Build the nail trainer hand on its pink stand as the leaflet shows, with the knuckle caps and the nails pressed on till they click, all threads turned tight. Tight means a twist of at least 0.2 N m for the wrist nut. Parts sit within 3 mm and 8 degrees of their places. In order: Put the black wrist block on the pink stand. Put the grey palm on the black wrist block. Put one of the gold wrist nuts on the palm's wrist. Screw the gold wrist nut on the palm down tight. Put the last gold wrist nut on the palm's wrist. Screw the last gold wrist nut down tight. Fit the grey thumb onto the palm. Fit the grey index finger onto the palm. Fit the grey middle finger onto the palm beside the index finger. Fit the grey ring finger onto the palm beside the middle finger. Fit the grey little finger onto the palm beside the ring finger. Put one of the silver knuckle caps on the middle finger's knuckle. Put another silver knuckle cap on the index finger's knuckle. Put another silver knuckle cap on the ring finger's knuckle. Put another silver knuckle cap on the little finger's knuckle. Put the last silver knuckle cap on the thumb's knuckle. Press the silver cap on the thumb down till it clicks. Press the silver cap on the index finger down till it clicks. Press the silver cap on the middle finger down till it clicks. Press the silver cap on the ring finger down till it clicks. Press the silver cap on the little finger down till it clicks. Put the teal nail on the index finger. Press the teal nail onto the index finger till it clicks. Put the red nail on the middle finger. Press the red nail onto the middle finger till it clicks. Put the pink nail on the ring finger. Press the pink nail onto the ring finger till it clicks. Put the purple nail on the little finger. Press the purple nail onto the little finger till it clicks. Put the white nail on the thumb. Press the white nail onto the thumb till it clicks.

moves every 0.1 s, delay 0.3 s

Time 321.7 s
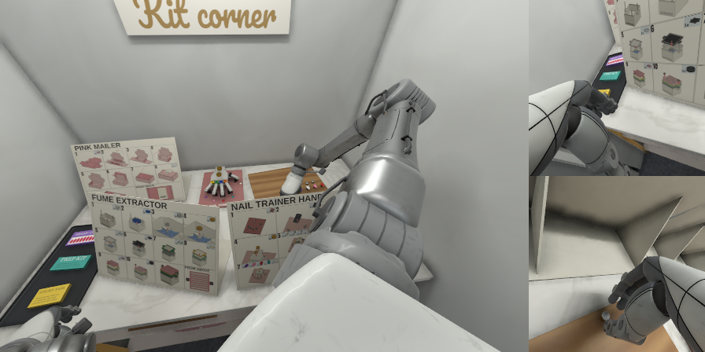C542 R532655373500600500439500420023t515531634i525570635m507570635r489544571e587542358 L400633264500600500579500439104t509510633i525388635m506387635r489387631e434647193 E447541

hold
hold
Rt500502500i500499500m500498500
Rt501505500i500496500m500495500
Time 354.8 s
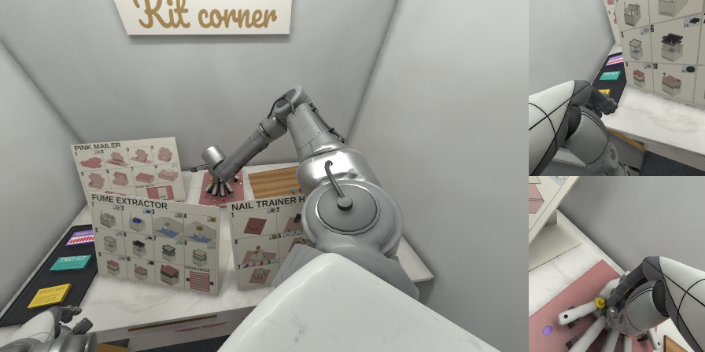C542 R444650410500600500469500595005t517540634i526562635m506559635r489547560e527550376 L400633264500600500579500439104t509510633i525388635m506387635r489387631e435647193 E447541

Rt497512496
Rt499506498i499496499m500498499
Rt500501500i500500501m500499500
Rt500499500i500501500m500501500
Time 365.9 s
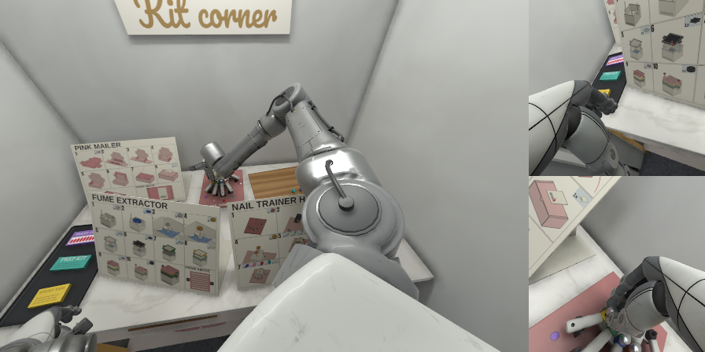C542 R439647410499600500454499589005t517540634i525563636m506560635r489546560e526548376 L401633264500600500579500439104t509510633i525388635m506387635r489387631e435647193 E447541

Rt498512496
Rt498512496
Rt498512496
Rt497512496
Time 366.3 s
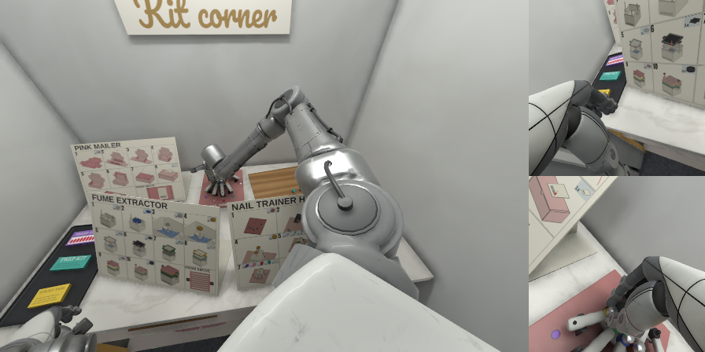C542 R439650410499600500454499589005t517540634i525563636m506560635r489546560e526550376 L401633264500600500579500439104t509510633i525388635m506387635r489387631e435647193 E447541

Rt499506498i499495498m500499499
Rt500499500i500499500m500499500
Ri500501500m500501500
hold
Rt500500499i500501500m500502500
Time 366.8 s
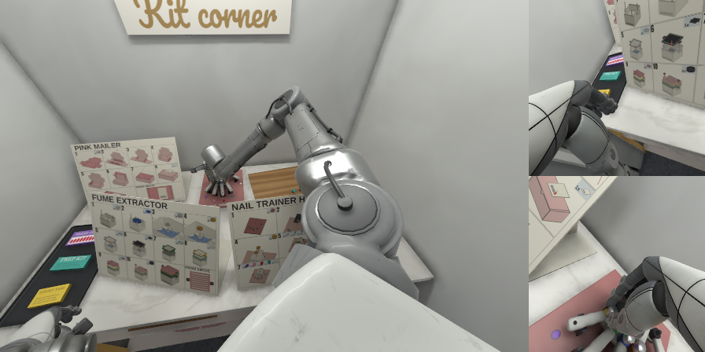C542 R439650410499600500454499589006t517539634i525563636m506561634r489546560e525550376 L400633264500600500579500439104t509510633i525388635m506387635r489387631e435647193 E447541

Rt500499500i500501500
Rt499495500i499505500m500506500r500500501
Rt499494500i499506499m500508500r500498505
Ri500504499r500499506
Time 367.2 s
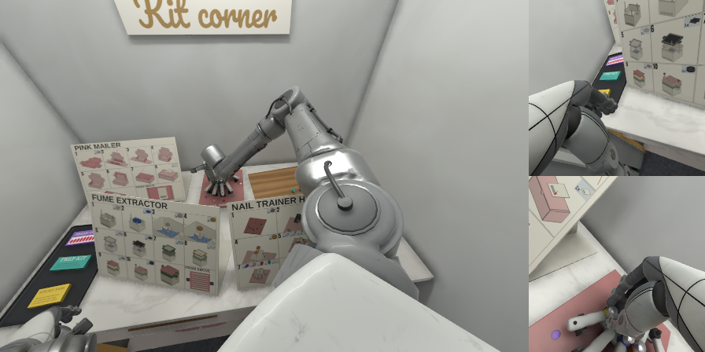C542 R439650410499600500454499589009t517538634i526565636m506562635r489546560e525550376 L400633264500600500579500439104t509510633i525388635m506387635r489387631e435647193 E447541

Ri501501500m501502501r500499506
Ri501499500r500499506
Ri500499500
R501494499r500499503
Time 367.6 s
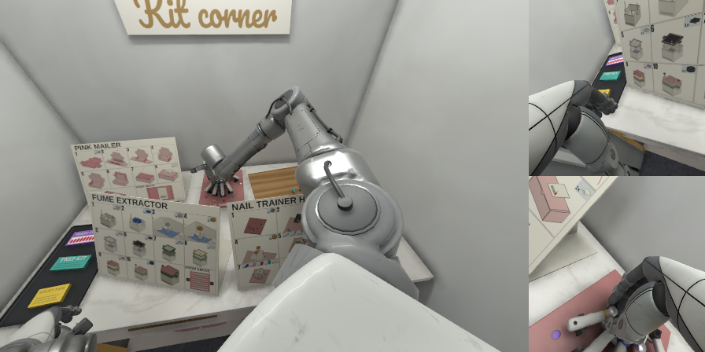C542 R439650410499600500454499589021t516532634i525570635m506570635r489545565e525550376 L400633264500600500579500439104t509510633i525388635m506387635r489387631e435647193 E447541

R501485499
R508478498500498500500t500499500i500501500m500501500r500500501
R522474497500494499500
R537476497500491500500
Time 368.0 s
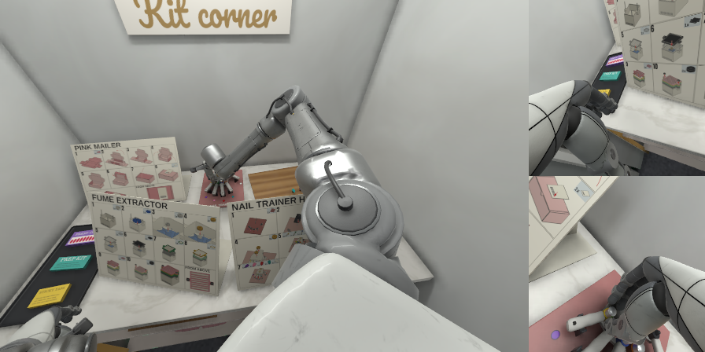C542 R439648410499600500454499589021t516532634i526569636m507569636r489543571e526550376 L401633264500600500579500439104t509510633i525388635m506387635r489387631e435647193 E447541

R548483496500489500500
R555492496499488500500
R557496496499487500500e550487489
R557498495499486500500e548486486
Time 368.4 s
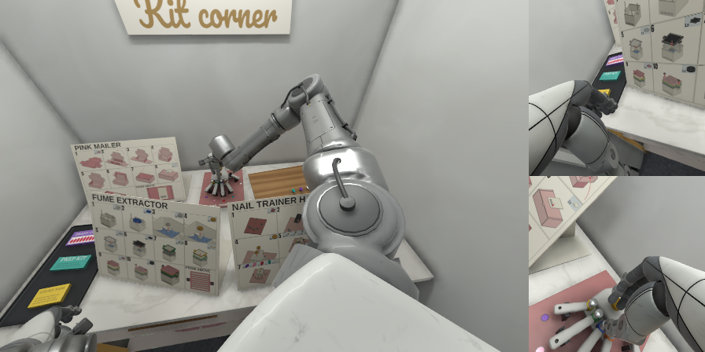C542 R450639410499600501446499584023t515531634i526570636m507570636r489544571e537543375 L401633264500600500579500439104t509510633i525388635m506387635r489387631e435647193 E447541

R556499495500486500500
R557500495500487499500
R558500495499487499500
R557500495499487500500
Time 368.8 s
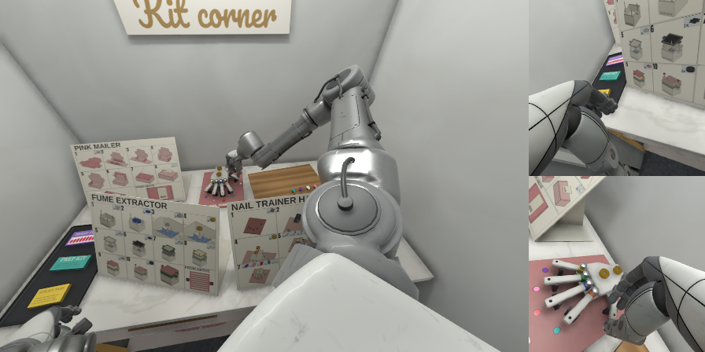C542 R472637408499600501431499572023t515531634i526570636m507570636r489544571e559537371 L400633264500600500579500439104t509510633i525388635m506387635r489387631e435647193 E447541

R558500496499487500500
R550500496499488500500
R537501496499491500500
R528502497499494500500
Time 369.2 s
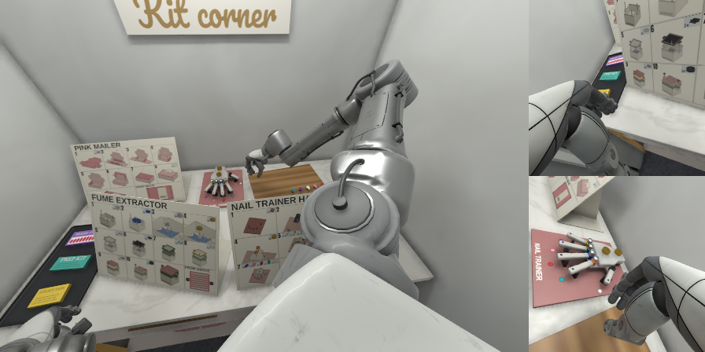C542 R496637407500600501419499558023t515531634i526570636m507570636r489544571e577533362 L400633264500600500579500439104t509510633i525388635m506387635r489387631e434647193 E447541

R524502498499495500500
R523500497500495500500
R532500496501493500500
R546500495501490500500e510490488
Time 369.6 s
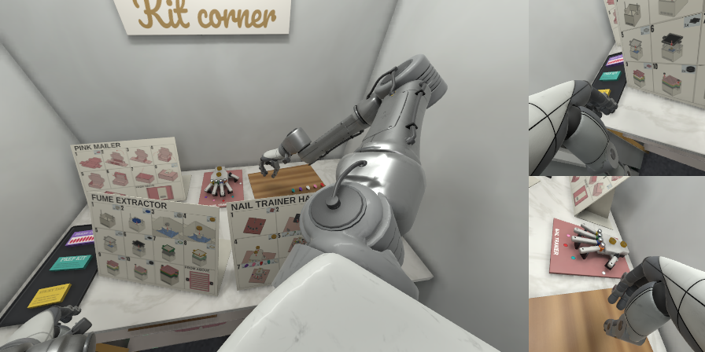C542 R511637406500600500412500548023t515531634i526570636m507570636r489544571e585530356 L400633264500600500579500439104t509510633i525388635m506387635r489387631e434647193 E447541

R554499495500488500500e506484489
R557500495500487500500
R560500495500485500500
R560499496500486500500
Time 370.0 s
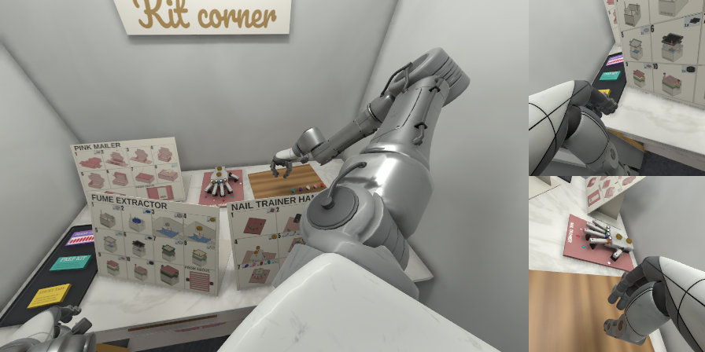C542 R526637406500600501407499537023t515531634i526570636m507570636r489544571e590527351 L400633264500600500579500439104t509510633i525388635m506387635r489387631e434647193 E447541

R556500495499487499500
R557501495499487499500
R556503495499487499500
R556506495500487500500
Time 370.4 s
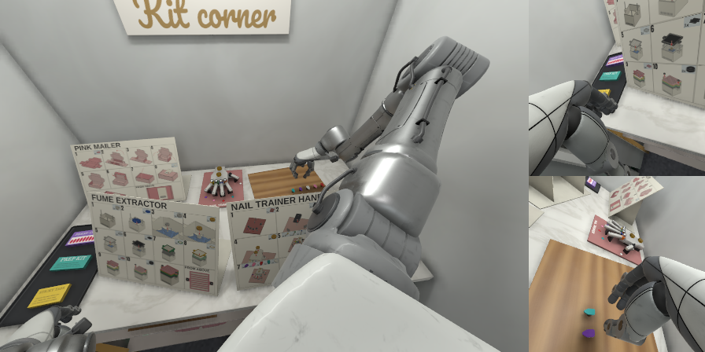C542 R549637404499600501402499518023t515531634i526570636m507570636r489544571e591521348 L400633264500600500579500439104t509510633i525388635m506387635r489387631e434647193 E447541

R551512495500488500500
R544519496499489499500
R530523496499491499500
R516521497500493499500
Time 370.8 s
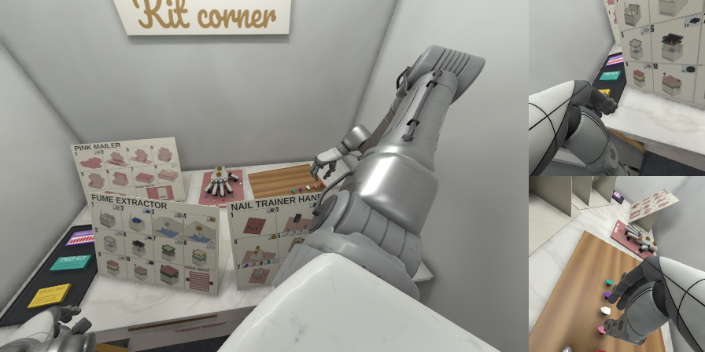C542 R572639403499600501400499499023t515531634i526570636m507570636r489544571e591524349 L400633264500600500579500439104t509510633i525388635m506387635r489387631e434647193 E447541

R506515498500496499500
hold
hold
R500499498
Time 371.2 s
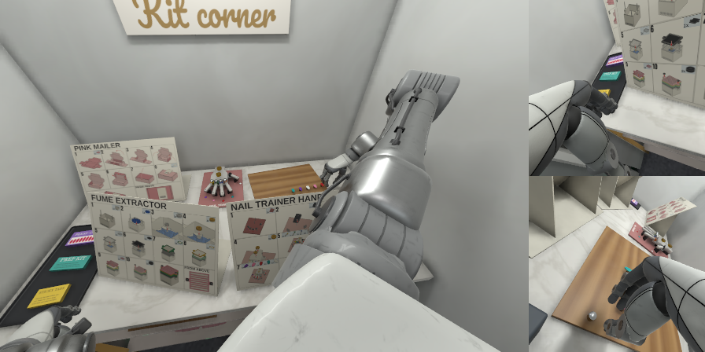C542 R583648402499600500401499487023t515531634i526570636m507570636r489544571e591534353 L400633264500600500579500439104t509510633i525388635m506387635r489387631e434647193 E447541

R500502495
R500506492500500499500
R500511490
R499515490
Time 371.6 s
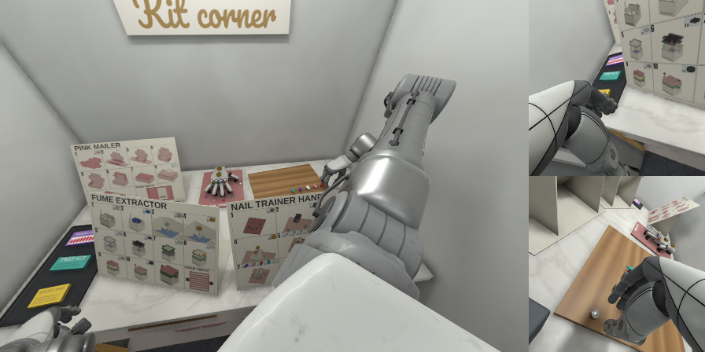C542 R583649402499600500401499487023t515531634i526570636m507570636r489544571e591536354 L400633264500600500579500439104t509510633i525388635m506387635r489387631e434647193 E447541

R499517493
R500516497
R500512499
R500508498
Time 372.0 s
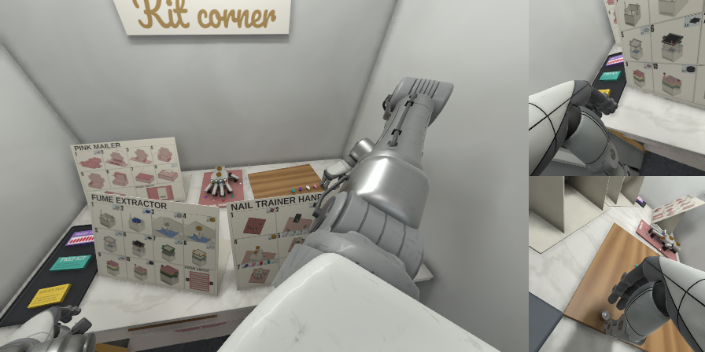C542 R583655398500600500401500487023t515531634i526570636m507570636r489544571e591537354 L400633264500600500579500439104t509510633i525388635m506387635r489387631e434647193 E447541

R500503498501500499500
hold
R500499499
hold
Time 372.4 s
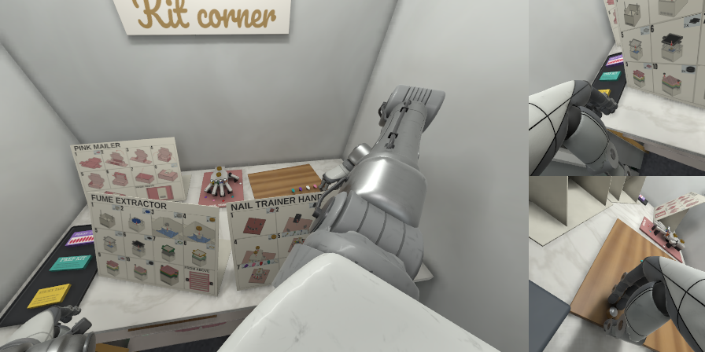C542 R583660398500600500401500487023t515531634i526570636m507570636r489544571e591542355 L400633264500600500579500439104t509510633i525388635m506387635r489387631e434647193 E447541

Rt500501500i500498500m500497500
Rt501504500i500495500m500494500
Ri500495500
Rt501504501i500494500m500494500
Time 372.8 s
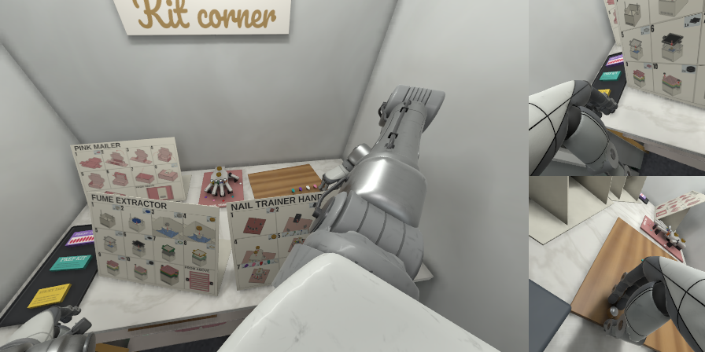C542 R583660398501600500401501487023t515531634i526570636m507570636r489544571e591542355 L400633264500600500579500439104t509510633i525388635m506387635r489387631e434647193 E447541

Rt501503501i500494500m500494500
Rt501504500i500494500m500494500
Rt501506500i500494500m500494500
Rt501504499i500498499m500498499
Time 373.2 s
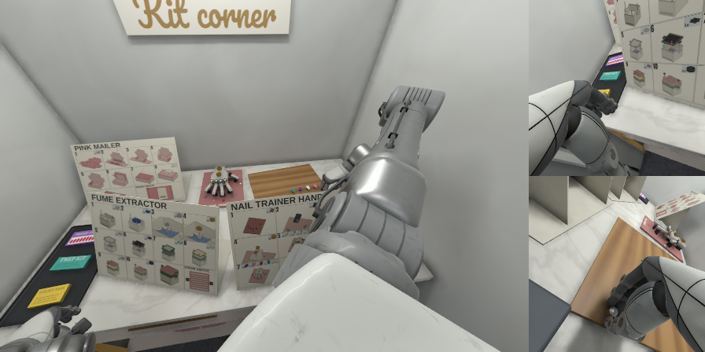C542 R583660398501600500401501487012t516535635i526564636m507563636r489544571e591542355 L400633264500600500579500439104t509510633i525388635m506387635r489387631e434647193 E447541

Rt501509497i499497498m499497498r500500499
Rt502514495i498495497m499495496r500500497
R500498499t502515495i498493498m499494497
R500491498t501513495i498492497r500500497
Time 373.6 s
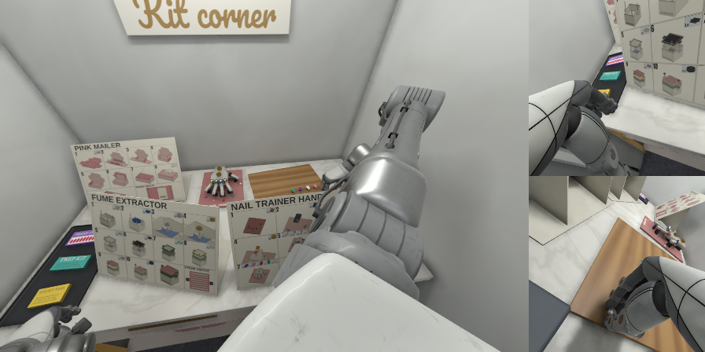C542 R583660398501600500401501487008t516536635i526561636m507559636r489544571e591542355 L400633264500600500579500439104t509510633i525388635m506387635r489387631e434647193 E447541

R499482498t501513496r500500497
R497470499500501500500t501512497i498491497r500500497
R492462501500503500500t501512496r500500497
R480460504500505500500t501513496r500501497
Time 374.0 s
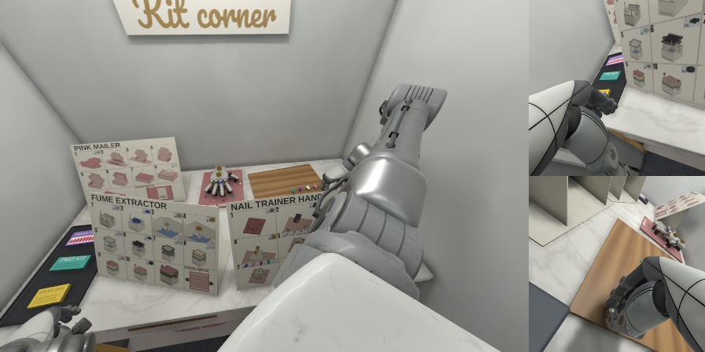C542 R583658398501600500401501487005t517539634i526562636m506558635r489544568e591541354 L400633264500600500579500439104t509510633i525388635m506387635r489387631e434647193 E447541

R466464507500507501500t501513496r500501497
R456473510500508501500t500513496r500501497
R450483512500508501500t500513496
R447491512500508501500t500513496r500501498
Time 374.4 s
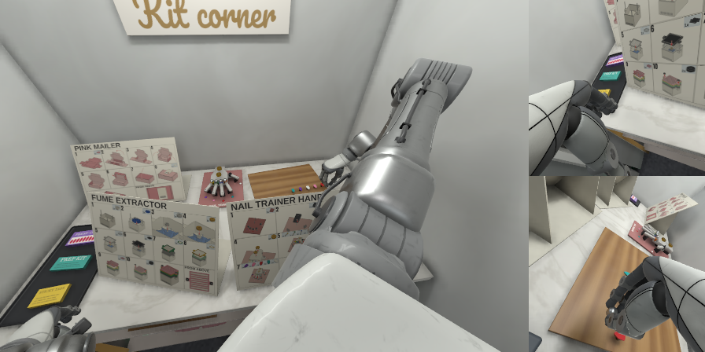C542 R577643400501600501400501492005t517539634i526561636m506558635r489544564e591529351 L400633264500600500579500439104t509510633i525388635m506387635r489387631e434647193 E447541

R447496512500509501500t500513496
R447498512500509500500t500512496r500502499
R446498512500508500500t500512496
R446498512501508501500t500512496m500496498
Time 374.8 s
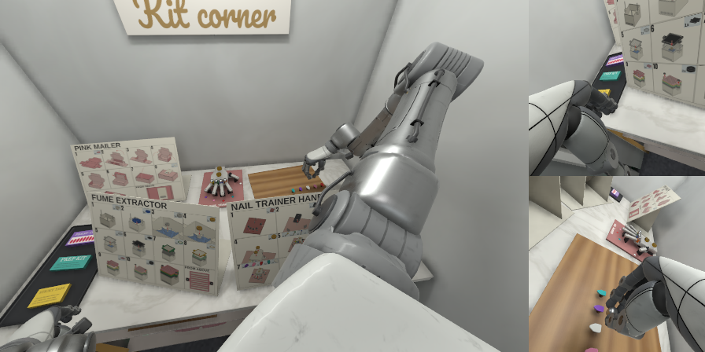C542 R556637405501600500400501504005t517539634i526561636m506558635r489545561e590523350 L400633264500600500579500439104t509510633i525388635m506387635r489387631e434647193 E447541

R446498512501508501500t500513496
R446498511501508501500t500513496
R446498512501508501500t499512496
R446498512501508501500t499512496
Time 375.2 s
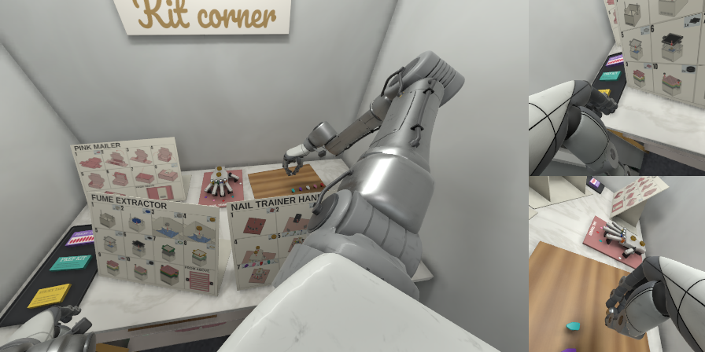C542 R534637411501600500401501516005t517538634i526561636m506558635r489547560e589528353 L400633264500600500579500439104t509510633i525388635m506387635r489387631e434647193 E447541

R446498512500508500500t499512496e477520519
R446498512500508500500t499512496e471516520
R446498512501509501500t499512496
R446499511501509501500t499512496
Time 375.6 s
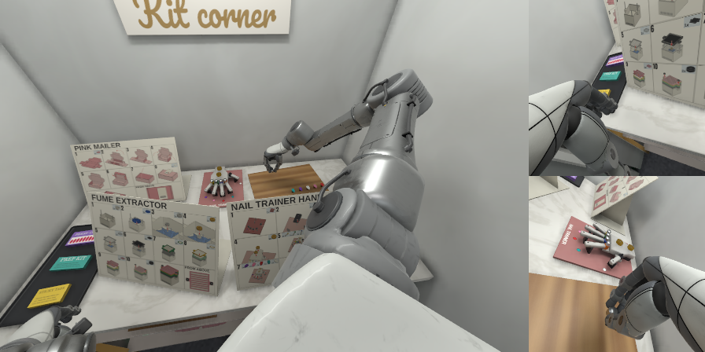C542 R511637417501600500404501528005t517538634i526561636m506558635r489547560e584537359 L400633264500600500579500439104t509510633i525388635m506387635r489387631e434647193 E447541

R446498512500508500500t499512496
R447499512500508500500t499512496
R447501511501508500500t499512496
R452505510501508500500t499512496
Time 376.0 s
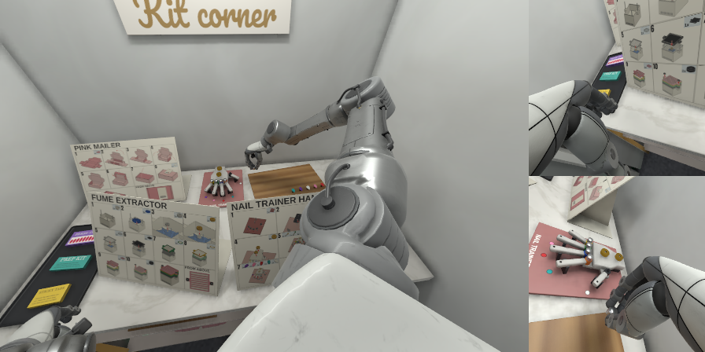C542 R488638422500600500408500539005t517538634i526561636m506558635r489547560e571542367 L400633264500600500579500439104t509510633i525388635m506387635r489387631e434647193 E447541

R458509508501507500500t498512496
R472512505501505500500t498512496
R485513502501504500500t498512496
R496508500t498512496
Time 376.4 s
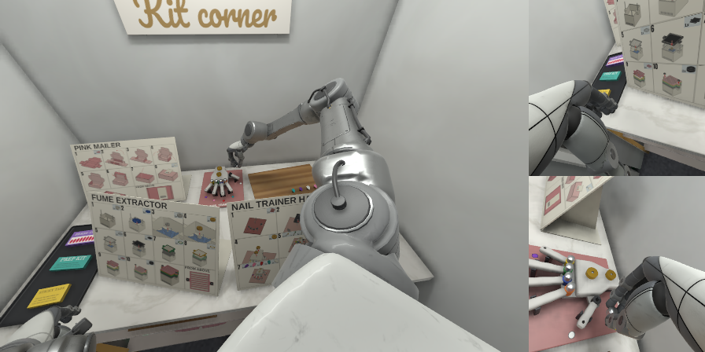C542 R467639428501600500413501549005t517538634i526561636m506558635r489547560e552545373 L400633264500600500579500439104t509510633i525388635m506387635r489387631e435647193 E447541

Rt498512496
Rt498512496i498491496m500497499
R501499498t498512496
Rt498512496
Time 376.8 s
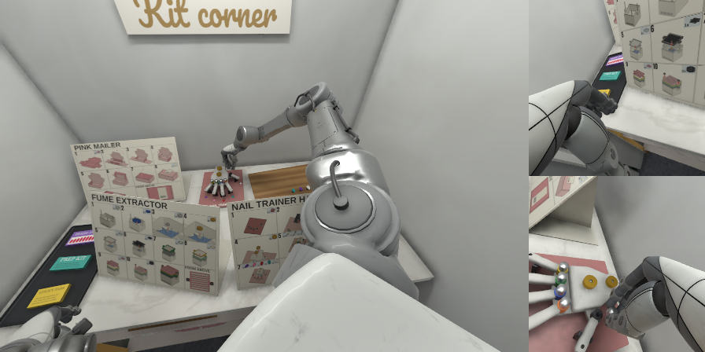C542 R461644429501600500415501553005t517538634i526561636m506558635r489547560e543548375 L400633264500600500579500439104t509510633i525388635m506387635r489387631e435647193 E447541

Rt498512496i498491497
R500499498t498512496
Rt497512496
Rt497512496
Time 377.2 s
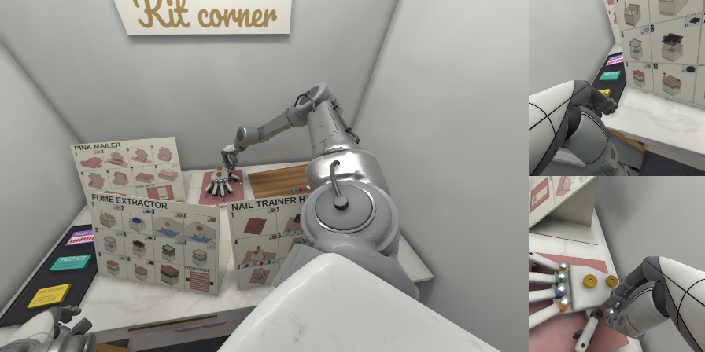C542 R461644429501600500415500553005t517538634i526561635m507558635r489547560e543548375 L400633264500600500579500439104t509510633i525388635m506387635r489387631e435647193 E447541

Rt497512496
Rt497512496
Rt497512496
R499500496t497512496
R495503492500500501500t497512496
R494505492t497512496
R497505494t497512496
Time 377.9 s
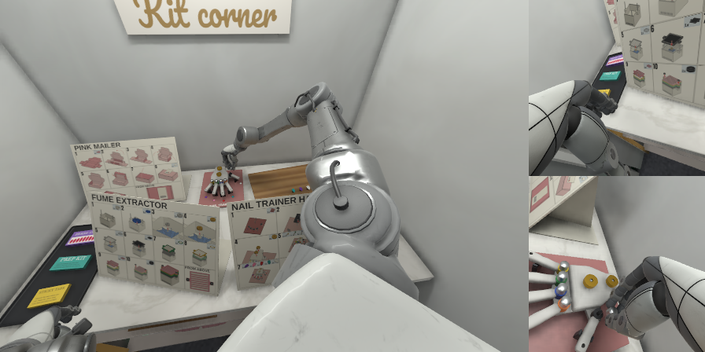C542 R461644429501600500415500553005t517538634i526561636m507558635r489547560e543548375 L400633264500600500579500439104t509510633i525388635m506387635r489387631e435647193 E447541

R499505497t497512496
R500504498t496512496
R500504498t496512496
R500504498t496512496
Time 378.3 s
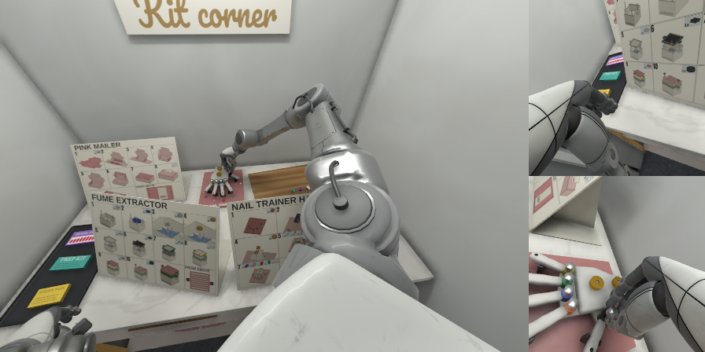C542 R459647427500600500415500553005t517538634i526561636m507558635r489547560e542549375 L400633264500600500579500439104t509510633i525388635m506387635r489387631e435647193 E447541

R500504499t496512496
Rt496512496
Rt496512496
Rt496512496
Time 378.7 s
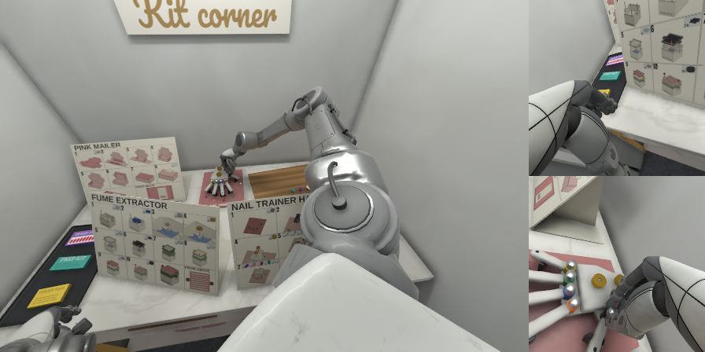C542 R459649427500600500415500553005t517538634i526561636m507558635r489547560e542550375 L400633264500600500579500439104t509510633i525388635m506387635r489387631e435647193 E447541

Rt496512496
Rt496512496
Rt496512496
R500497498t495512496
Rt495512496
Rt495512496
Rt495512496
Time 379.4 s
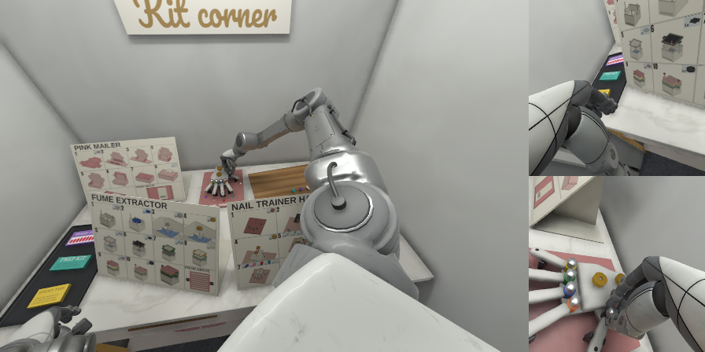C542 R459650427500600500415500553005t517538634i526561636m507558635r489547560e541551375 L400633264500600500579500439104t509510633i525388635m506387635r489387631e435647193 E447541

Rt495512496
Rt497509498i499493498m500497499
Rt499503499i500498499m500499499
Rt500499500i500501500m500501500
hold
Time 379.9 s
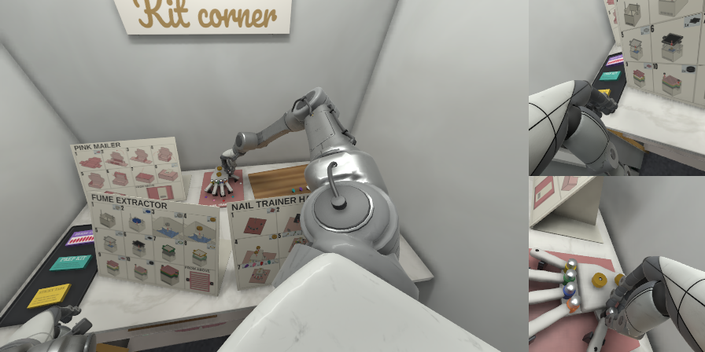C542 R459649427500600500415500553005t517538634i526561636m507558635r489547560e541551375 L400633264500600500579500439104t509510633i525388635m506387635r489387631e435647193 E447541

Ri499501500m500501500
Rt500499500i500501500m500501500
Rt500497500i500503500m500504500
Rt499493500i500507500m500510500r500499503
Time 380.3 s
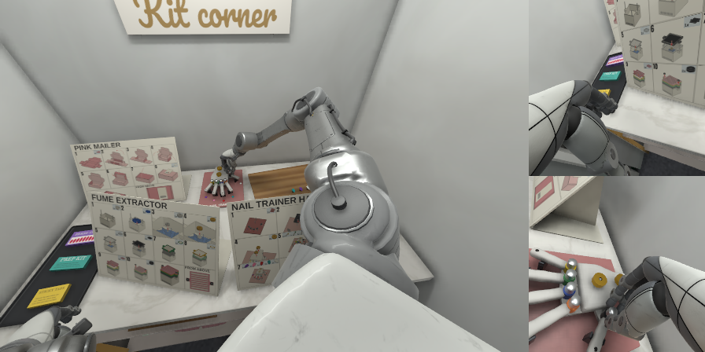C542 R459649427500600500415500553008t516536635i526563636m507559635r489547560e541551375 L400633264500600500579500439104t509510633i525388635m506387635r489387631e435647193 E447541

Rt499495500i500506500m500511500r500497506
Rt500498500i500503500m500507500r500497507
Rm500501500r500498507
Rr500499505
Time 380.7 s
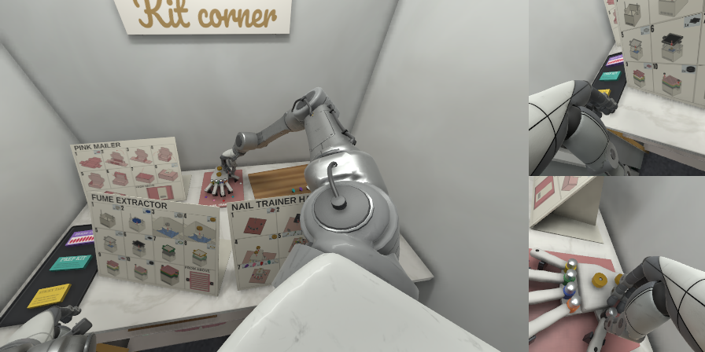C542 R459649427500600500415500553019t515532634i526568636m507566635r489546562e541551375 L400633264500600500579500439104t509510633i525388635m506387635r489387631e435647193 E447541

R501497498t500501500
R501490498
R500482499r500500501
R499479498
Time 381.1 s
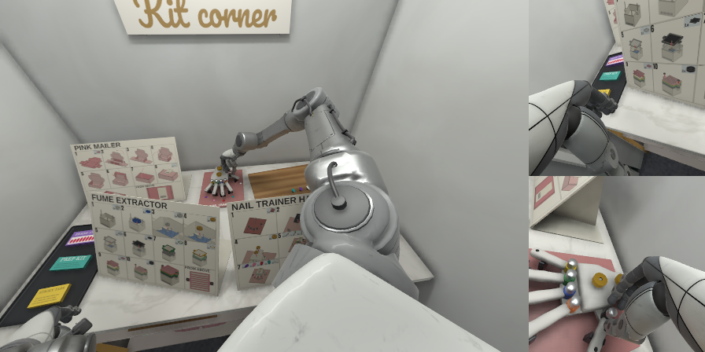C542 R459649427500600500415500553022t515531634i526569636m507570635r489543570e541551375 L400633264500600500579500439104t509510633i525388635m506387635r489387631e435647193 E447541

R500480498
R500487499
hold
R500499498
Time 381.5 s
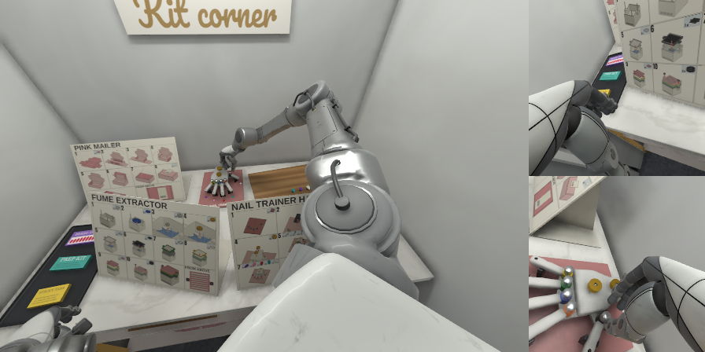C542 R459643427500600500415500553021t515532634i526569636m507569635r489543571e542547375 L400633264500600500579500439104t509510633i525388635m506387635r489387631e435647193 E447541

hold
hold
Rt499496501i499506501m500496498
Rt497483502i497521503m499484485
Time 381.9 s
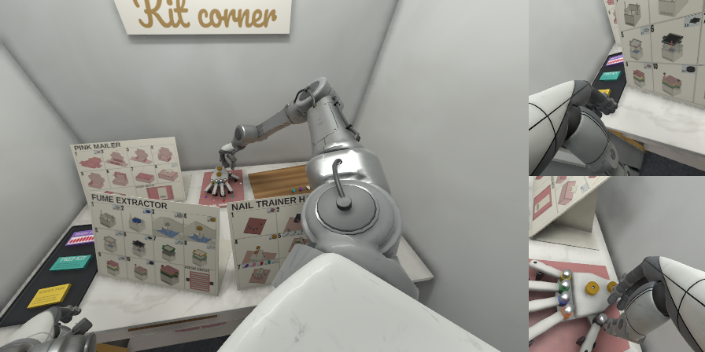C542 R459641427500600500415500553021t515532634i526569636m507569635r489543571e543545375 L400633264500600500579500439104t509510633i525388635m506387635r489387631e435647193 E447541

Rt495469501i496532501m499478465
Rt495466498i494533497m500485456
Rt496473497i494523496m501494462
Ri495512497m501500481
Rm501500492
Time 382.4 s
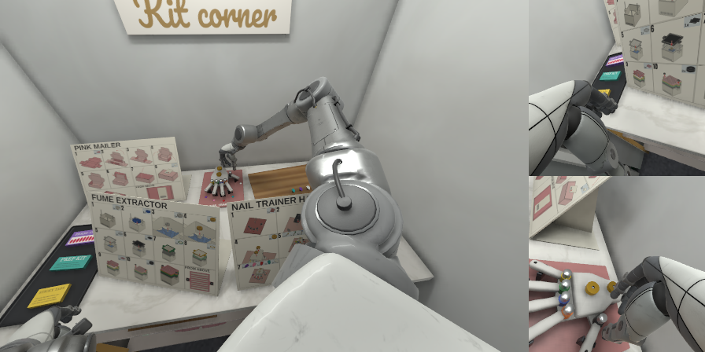C542 R459641427500600500415500553038t513516637i523589639m505553619r489543571e543544375 L400633264500600500579500439104t509510633i525388635m506387635r489387631e435647193 E447541

hold
R500499498500499500500t500503500i499498500
R499500499500496500500t501507501i499496501
R499501500500491500500t502510500i500493500
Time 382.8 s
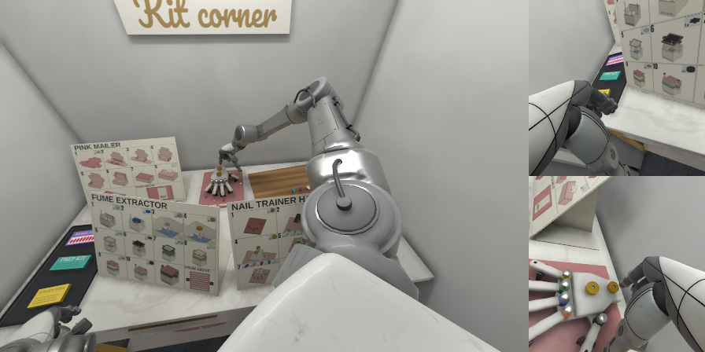C542 R459641427500600500415500553073t509490633i517611635m507547582r489543571e543545375 L400633264500600500579500439104t509510633i525388635m506387635r489387631e435647193 E447541

R499501500500487500500t502510500i500493499
R500502499500485501500t502510500i500493499
R500501499500485501500t501505500i500493499
R500501499500486500500t501505500i500496500
